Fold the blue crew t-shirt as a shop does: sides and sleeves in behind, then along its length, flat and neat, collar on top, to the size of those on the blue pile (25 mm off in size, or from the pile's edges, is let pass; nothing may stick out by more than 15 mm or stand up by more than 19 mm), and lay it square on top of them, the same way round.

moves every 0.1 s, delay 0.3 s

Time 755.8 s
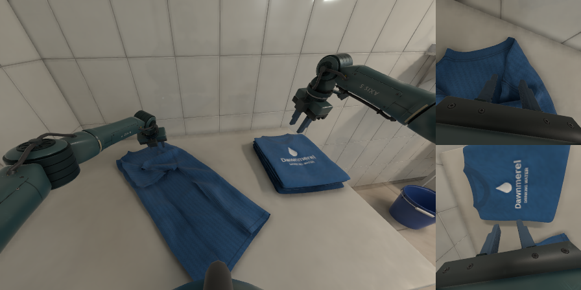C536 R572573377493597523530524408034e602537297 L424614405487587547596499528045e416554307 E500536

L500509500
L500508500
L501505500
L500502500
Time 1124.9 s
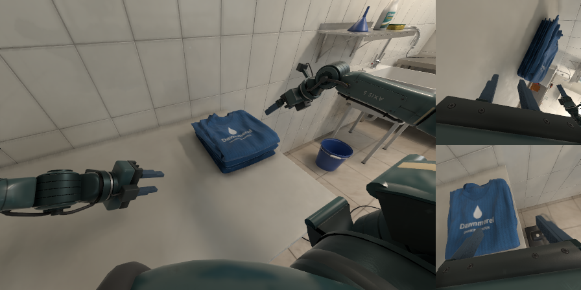C540 R561575394470577556590503544110e615541300 L453597324551564557543423548042e384519248 E472540

R511505507495509507500
R511505507495509507500
R511506507495510508500
R511507507494510508500
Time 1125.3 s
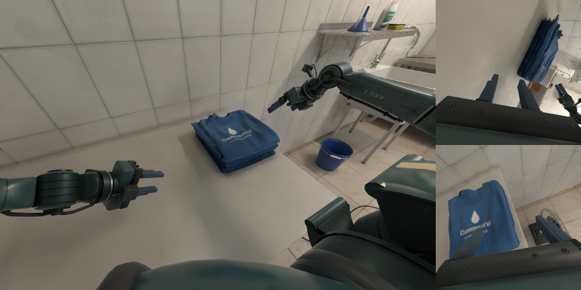C540 R565576397469578555593514533110e614541300 L453597324551564557543423548042e384519248 E472540

R510508507494510509500
R509508506494511509500
R509508505493511510500
R508508505493510510500
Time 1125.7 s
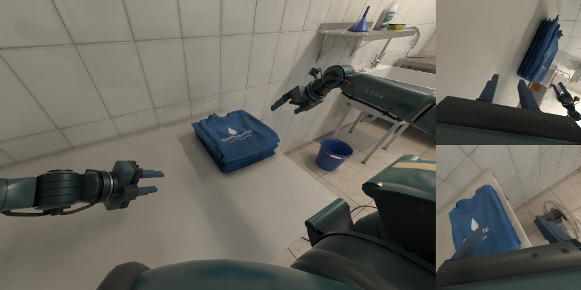C540 R570579400468578553595528516110e614541302 L453597324551564557543423548042e384519248 E472540

R507509505494510510500
R505510505494511511500
R505510504493510511500
R505511504493509510500
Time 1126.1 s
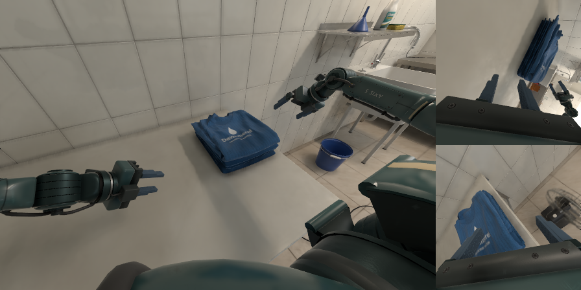C540 R574583402464579550590543498110e613541303 L453597324551564557543423548042e384519248 E472540

R505511504494509510500
R505511503494509510500
R504511502494508510500
R502511502495507510500
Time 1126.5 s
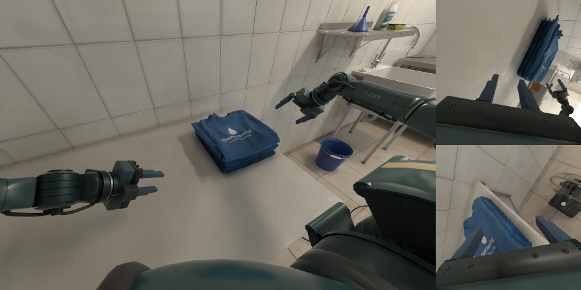C540 R576587404459577548581556480110e612541305 L453597324551564557543423548042e384519248 E472540

R502510502496507509500
R502509502496506508500
R501509501496505508500
R500508501496505507500
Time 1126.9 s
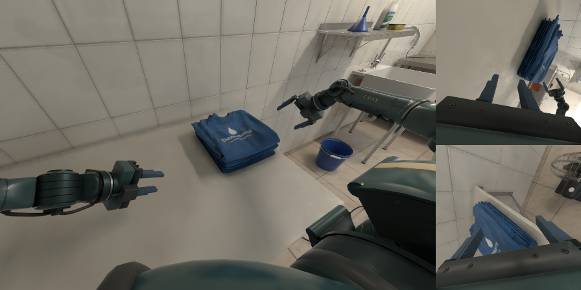C540 R577592405453574548568565466110e611542306 L453597324551564557543423548042e384519248 E472540

R500507501497504505500
R500505500498503504500
R500503500499502503500
R501501500
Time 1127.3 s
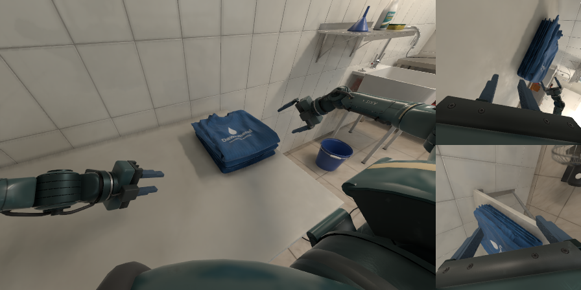C540 R578595406449572547557570456110e610542307 L453597324551564557543423548042e384519248 E472540

hold
hold
R501501502502499498500
R501502504504498497500
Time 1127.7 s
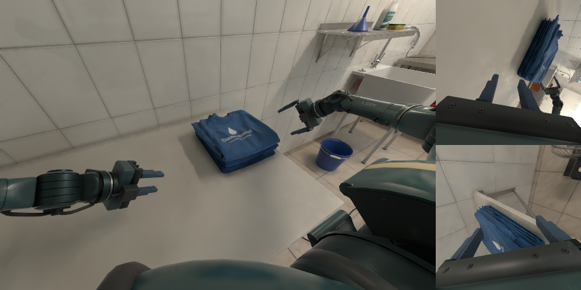C540 R578597406447570548554571454110e610542307 L453597324551564557543423548042e384519248 E472540

R501502506505497496500
R502502507507496495500
R503502508508495494500
R503503509509495493500e498498504
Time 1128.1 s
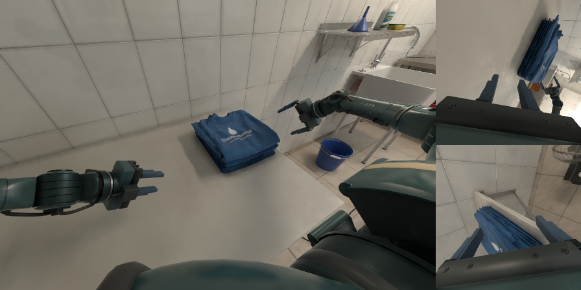C540 R578597408449570550558571459110e610543308 L453597324551564557543423548042e384519248 E472540

R502503510510495493500e498498504
R501503510510494492500e498499504
R501504510511494492500
R501504511512494491500
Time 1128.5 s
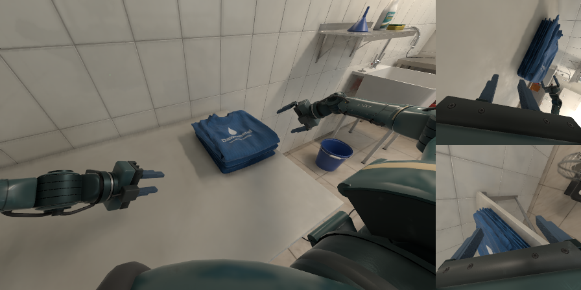C540 R579599412452568555567569474110e609543309 L453597324551564557543423547042e383520248 E472540

R501504510513494491500
R499504510513493491500
R498504510513493490500
R497504510513493490500
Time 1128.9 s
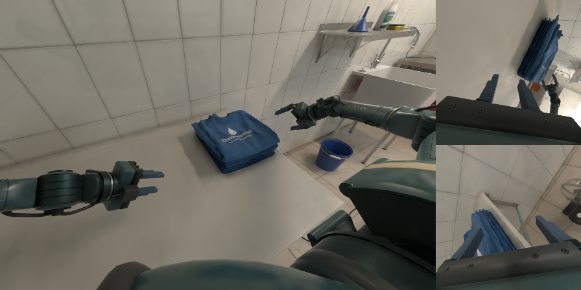C540 R580600416455563563578563493110e607544310 L453597324551564557543423548042e383520248 E472540

R497504509514493490500
R496504509514493491500
R494504509513493491500
R494504508513493490500
